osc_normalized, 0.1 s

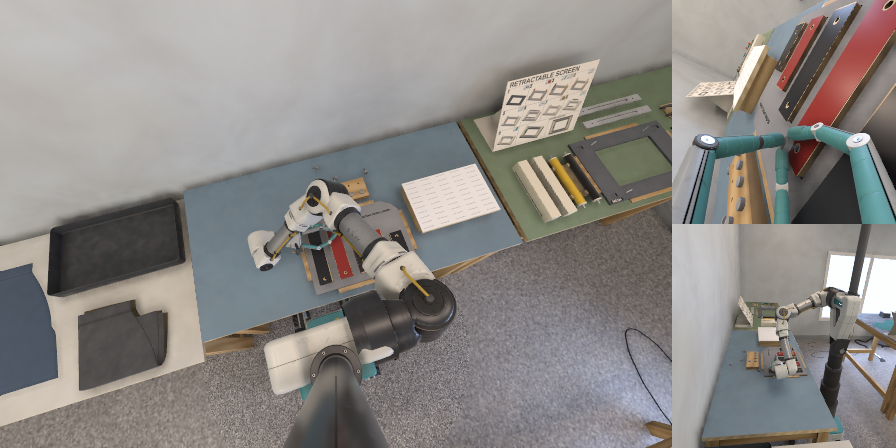R 407 -128 40, 0 -95 -33, 2 33 -95, 9, tips 0 -6 196, 12 4 198, -13 5 199. Base. Camera 30 -19 1134, 34 -11 -93, -30 -95 0

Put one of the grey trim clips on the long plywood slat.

[0.002, 0.002, 0.005, 0.000, 0.000, 0.000, 1.00, 0.000, -0.019, 0.006, 0.075, 0.013, 0.031, -0.075, 0.019, 0.031, 0.000, 0.000, 0.000]
